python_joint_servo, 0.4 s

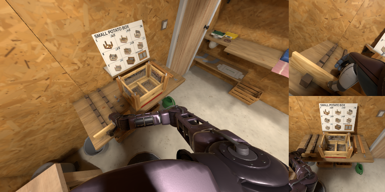R joints 42 14 -92 96 1 -52 77, 395 147 120, 4 26 -96, 86 48 17, 40, tips 13 13 105, 17 66 105, 3 66 105, -11 66 102, -23 68 92. Torso joints 923. Base. Head -11 54. Camera 122 -16 754, 57 -11 -81, -20 -98 0
arm.servo_j([0.732, 0.247, -1.601, 1.682, 0.021, -0.913, 1.337])
arm.gripper.move(0.040)
arm.move_thumb(0.013, 0.013, 0.105)
arm.move_index(0.017, 0.066, 0.105)
arm.move_middle(0.003, 0.066, 0.105)
arm.move_ring(-0.011, 0.066, 0.102)
arm.move_little(-0.023, 0.068, 0.092)
torso.move(0.923)
base.move(0.000, 0.000, 0.000)
head.move(-0.199, 0.950)

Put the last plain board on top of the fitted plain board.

arm.servo_j([0.786, 0.149, -1.652, 1.443, 0.256, -0.822, 1.267])
arm.move_thumb(0.013, 0.013, 0.104)
